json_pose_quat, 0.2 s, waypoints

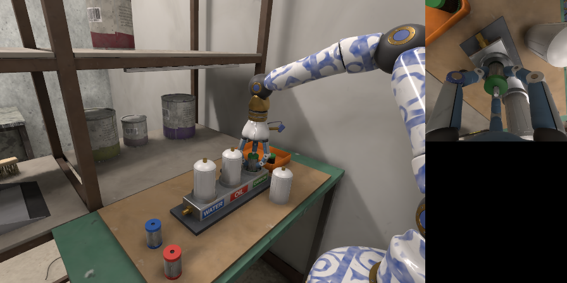R 526 -150 104, 0 1 -100, -48 88 1, 29, tips 0 -22 146, 20 11 146, -19 11 146. Base. Camera 151 445 460, 64 -67 -38, -72 -70 3
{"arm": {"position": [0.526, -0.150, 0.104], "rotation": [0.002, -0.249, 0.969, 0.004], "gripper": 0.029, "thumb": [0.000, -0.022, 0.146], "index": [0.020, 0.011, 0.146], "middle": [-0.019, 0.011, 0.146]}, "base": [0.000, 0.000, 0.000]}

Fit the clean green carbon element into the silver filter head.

{"arm": {"position": [0.526, -0.150, 0.102], "rotation": [0.002, -0.262, 0.965, 0.004], "gripper": 0.015, "thumb": [0.000, -0.023, 0.146], "index": [0.020, 0.011, 0.147], "middle": [-0.019, 0.011, 0.147]}}
